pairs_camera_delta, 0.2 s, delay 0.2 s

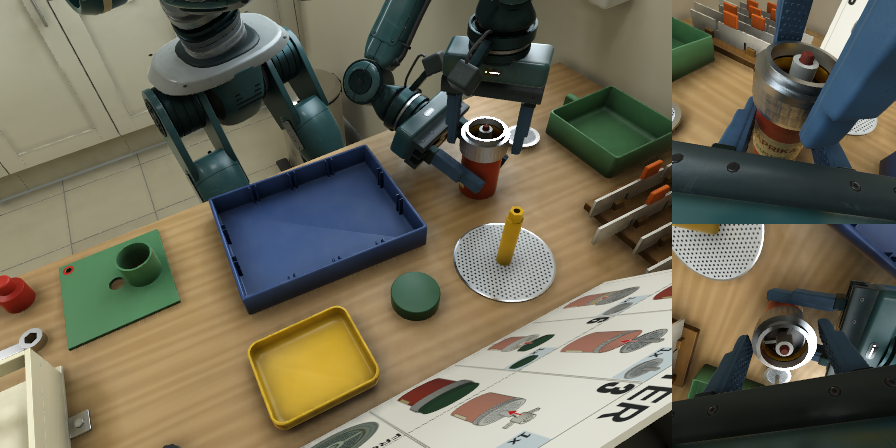R 189 -111 615, 11 66 75, -92 -23 33, 70. L 201 -73 650, 74 63 -24, -66 61 -44, 50. Camera 496, -10 -66 -75

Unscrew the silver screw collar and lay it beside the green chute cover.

R: position x=+0 y=+0 z=+0 rotation rx=+5.5 ry=+33.6 rz=+38.2 | L: position x=+0 y=+0 z=+0 rotation rx=-0.1 ry=+0.1 rz=+0.0 grip=-12
